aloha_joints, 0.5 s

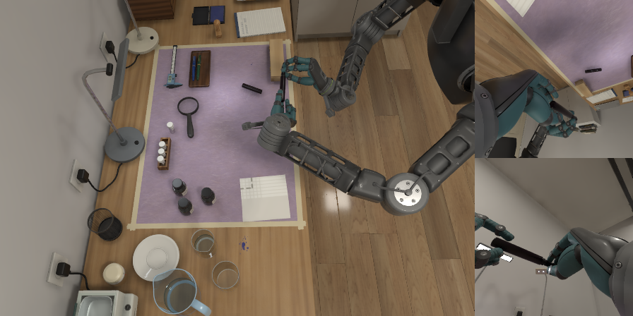R joints 27 14 -68 99 -95 -85 101, 531 -23 254, 98 -19 0, -4 -21 98, 8, tips 15 34 124, 23 54 126, 6 58 124, -10 43 56. L joints 69 44 -68 82 127 -80 124, 549 85 252, -11 -99 -1, 29 -4 96, 35, tips 15 -22 124, 24 -72 126, 6 -72 125, -10 -40 66. Torso joints 375. Base. Camera 624 814 1243, 6 -47 -88, -100 0 -7
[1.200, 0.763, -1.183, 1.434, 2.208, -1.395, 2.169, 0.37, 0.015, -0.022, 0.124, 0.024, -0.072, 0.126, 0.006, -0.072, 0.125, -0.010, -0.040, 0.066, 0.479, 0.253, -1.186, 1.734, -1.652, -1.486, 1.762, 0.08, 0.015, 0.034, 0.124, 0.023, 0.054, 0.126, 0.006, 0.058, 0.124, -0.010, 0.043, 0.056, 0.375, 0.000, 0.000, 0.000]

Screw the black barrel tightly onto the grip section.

[1.186, 0.780, -1.178, 1.465, 2.208, -1.364, 2.178, 0.15, 0.015, -0.031, 0.124, 0.024, -0.060, 0.126, 0.006, -0.062, 0.125, -0.010, -0.040, 0.066, 0.478, 0.252, -1.186, 1.734, -1.653, -1.487, 1.762, 0.00, 0.019, 0.048, 0.120, 0.022, 0.045, 0.122, 0.006, 0.055, 0.123, -0.010, 0.043, 0.056, 0.375, 0.000, 0.000, 0.000]
